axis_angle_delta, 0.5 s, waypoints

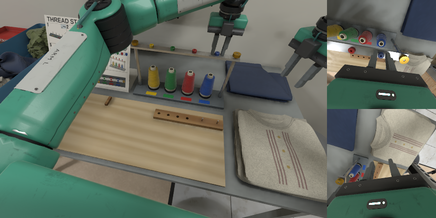R 572 -240 255, 0 0 -100, -85 -52 0, 42. L 693 -28 237, -1 0 -100, 5 -100 0, 24. Base. Head 15 50. Camera 131 35 537, 62 16 -77, 25 -97 1

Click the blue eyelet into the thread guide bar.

right position: 0.0 0.0 0.0; rotation: 0.11 -0.45 -0.88 0.6
left position: -0.1 0.1 1.3; rotation: 0.08 0.10 -0.99 0.6
base: 0.0 0.0 0.0
head: -0.1 -0.1
